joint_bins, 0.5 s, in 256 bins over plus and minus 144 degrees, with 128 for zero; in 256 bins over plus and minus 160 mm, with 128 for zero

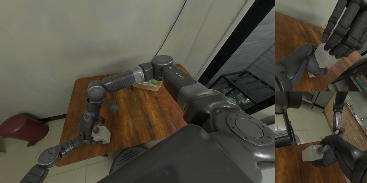R joints 81 18 -94 105 102 -57 -41, 290 74 170, 0 -2 -100, -53 85 -1, 71, tips 15 3 125, 21 90 125, 4 90 126, -12 90 122, -27 92 108. L joints 2 48 -37 109 111 -36 -9, 289 77 80, -39 -82 -42, -90 43 0, 60, tips 14 -7 124, 21 -83 125, 4 -83 125, -12 -82 121, -27 -81 109. Torso joints 320. Base. Head -28 50. Camera 69 -35 656, 55 -30 -78, -47 -88 1

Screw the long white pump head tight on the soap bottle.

128 113 129 110 137 99 84 190 128 128 128 128 128 128 128 128 128 128 128 128 128 128 128 128 128 128 128 128 128 128 120 128 128 128 128 128 128 128 128 128 128 128 128 128 128 128 129 128 128 128 128 128
